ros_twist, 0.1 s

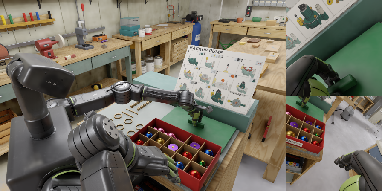R 218 -260 1124, 0 0 -100, 100 0 0, 96, tips 15 -12 123, 21 106 124, 4 106 125, -13 107 122, -28 104 102. L 697 60 906, 4 2 -100, -92 -38 -5, 10, tips 15 -34 124, 24 -59 126, 5 -60 125, -10 -40 63, -21 -39 57. Base. Camera 72 -526 1531, 41 77 -48, 87 -49 -3

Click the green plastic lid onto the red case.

right_twist: {linear: {x: 0.000, y: 0.000, z: 0.000}, angular: {x: 0.00, y: 0.00, z: 0.00}}
right_gripper: {position: 0.096}
right_thumb: {thumb_x: 0.000, thumb_y: 0.000, thumb_z: 0.000}
right_index: {index_x: 0.000, index_y: 0.000, index_z: 0.000}
right_middle: {middle_x: 0.000, middle_y: 0.000, middle_z: 0.000}
right_ring: {ring_x: 0.000, ring_y: 0.000, ring_z: 0.000}
right_little: {little_x: 0.000, little_y: 0.000, little_z: 0.000}
left_twist: {linear: {x: -0.003, y: -0.001, z: 0.179}, angular: {x: 0.00, y: 0.00, z: 0.00}}
left_gripper: {position: 0.000}
left_thumb: {thumb_x: 0.000, thumb_y: 0.000, thumb_z: 0.000}
left_index: {index_x: 0.000, index_y: 0.000, index_z: 0.000}
left_middle: {middle_x: 0.000, middle_y: 0.000, middle_z: 0.000}
left_ring: {ring_x: 0.000, ring_y: 0.000, ring_z: 0.000}
left_little: {little_x: -0.005, little_y: -0.005, little_z: -0.011}
cmd_vel: {linear: {x: 0.000, y: 0.000}, angular: {z: 0.00}}
